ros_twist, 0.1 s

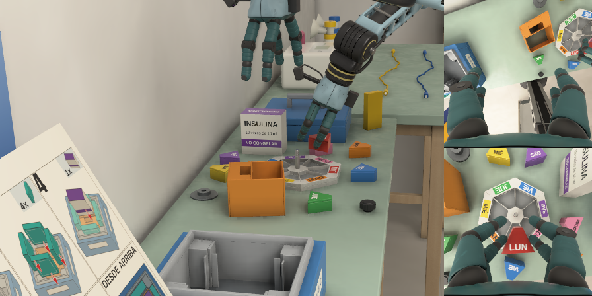R 553 -23 95, 42 3 -91, 25 -96 8, 34, tips 19 -25 131, 19 24 131, -19 26 131, -19 -26 131. L 507 257 299, 0 0 -100, 0 -100 0, 112, tips 19 66 131, 19 -66 131, -19 -66 131, -19 66 131. Base. Camera -30 1387 545, 47 -83 -30, -87 -48 -4

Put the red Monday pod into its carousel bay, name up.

right_twist: {linear: {x: 0.004, y: 0.004, z: -0.071}, angular: {x: 0.00, y: 0.00, z: 0.00}}
right_gripper: {position: 0.033}
right_thumb: {thumb_x: 0.000, thumb_y: 0.000, thumb_z: 0.000}
right_index: {index_x: 0.000, index_y: 0.000, index_z: 0.000}
right_middle: {middle_x: 0.000, middle_y: 0.000, middle_z: 0.000}
right_ring: {ring_x: 0.000, ring_y: 0.000, ring_z: 0.000}
left_twist: {linear: {x: 0.000, y: 0.000, z: 0.000}, angular: {x: 0.00, y: 0.00, z: 0.00}}
left_gripper: {position: 0.112}
left_thumb: {thumb_x: 0.000, thumb_y: 0.000, thumb_z: 0.000}
left_index: {index_x: 0.000, index_y: 0.000, index_z: 0.000}
left_middle: {middle_x: 0.000, middle_y: 0.000, middle_z: 0.000}
left_ring: {ring_x: 0.000, ring_y: 0.000, ring_z: 0.000}
cmd_vel: {linear: {x: 0.000, y: 0.000}, angular: {z: 0.00}}
